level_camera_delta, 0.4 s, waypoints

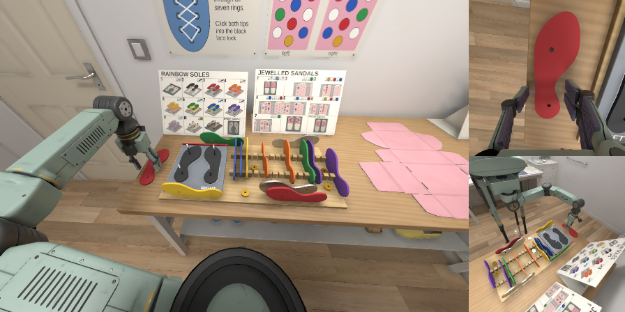R -344 465 412, 0 100 0, 100 0 6, 64. Base. Head 3 45. Camera 497, 0 71 71, 100 0 0

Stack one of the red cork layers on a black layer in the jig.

R501514501500503500500 B500500500
